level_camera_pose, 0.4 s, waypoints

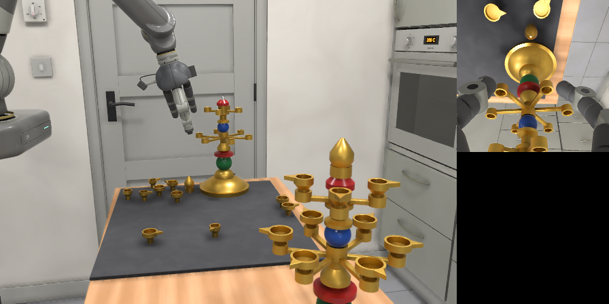R -123 221 1211, 24 97 3, -14 0 99, 74, tips 0 -58 176, 30 124 157, 0 40 178, -30 125 157. Base. Camera 438, 0 25 97, 100 2 0
R469555553524597503486500599074t500500500i500500500m500500500r500500500 B500500500

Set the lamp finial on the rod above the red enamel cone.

R465567552529596503490500599049t500518500m500491500
